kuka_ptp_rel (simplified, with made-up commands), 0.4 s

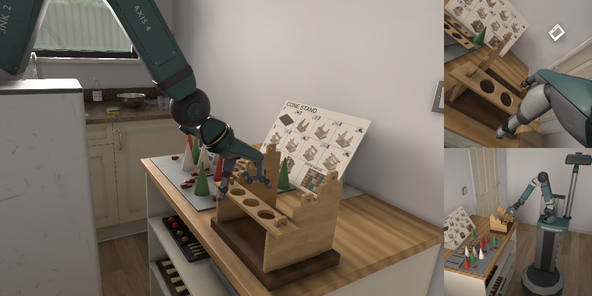R joints 95 11 139 -13 -1, 33 -443 168, -2 -10 -99, -8 -99 10, 71, tips 15 -12 123, 15 105 124, 7 44 74. Torso joints 722. Base. Camera -514 -97 473, 85 -44 -31, -45 -89 4

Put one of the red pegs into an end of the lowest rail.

PTP_REL {A1 0.02, A2 -3.76, A3 2.35, A4 1.38, A5 -0.01}
GRIP(50.1)
SET_thumb({thumb_x -0.2, thumb_y 14.3, thumb_z 1.2})
SET_index({index_x 0.2, index_y -18.2, index_z 1.3})
